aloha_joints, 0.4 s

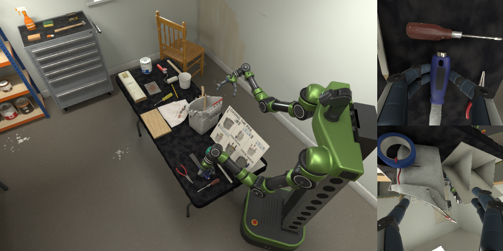R joints 50 45 65 -113 93 3, 592 -525 229, 17 86 -47, -98 21 3, 122, tips 0 -70 145, 12 69 147, -12 69 146. L joints -20 19 95 143 95 56, 587 107 37, -2 1 -100, 69 73 0, 31, tips 0 24 145, 12 -25 146, -12 -25 147. Torso joints 497. Base. Camera 446 949 1565, 19 -61 -77, -96 -29 -1
[-0.348, 0.339, 1.654, 2.501, 1.663, 0.983, 0.25, 0.000, 0.024, 0.145, 0.012, -0.025, 0.146, -0.012, -0.025, 0.147, 0.874, 0.782, 1.138, -1.971, 1.620, 0.049, 0.97, 0.000, -0.070, 0.145, 0.012, 0.069, 0.147, -0.012, 0.069, 0.146, 0.497, 0.000, 0.000, 0.000]

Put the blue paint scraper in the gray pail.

[-0.348, 0.377, 1.723, 2.492, 1.750, 0.918, 0.13, 0.000, 0.003, 0.137, 0.012, -0.007, 0.140, -0.012, -0.007, 0.140, 0.874, 0.781, 1.138, -1.971, 1.620, 0.049, 0.97, 0.000, -0.070, 0.145, 0.012, 0.068, 0.147, -0.012, 0.069, 0.146, 0.497, 0.000, 0.000, 0.000]
